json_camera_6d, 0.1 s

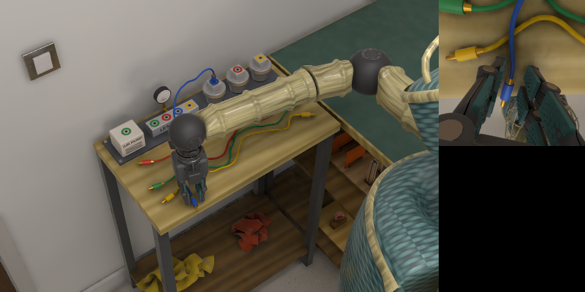R -69 118 1692, 2 65 76, 96 -23 17, 26. Camera 1389, -2 -65 -76
{"arm": {"position": [-0.069, 0.118, 1.692], "rotation": [-0.281, -0.724, 0.630, 0.960, -0.227, 0.167], "gripper": 0.026}}

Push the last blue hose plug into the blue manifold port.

{"arm": {"position": [-0.069, 0.123, 1.698], "rotation": [-0.281, -0.724, 0.630, 0.959, -0.227, 0.168], "gripper": 0.026}}
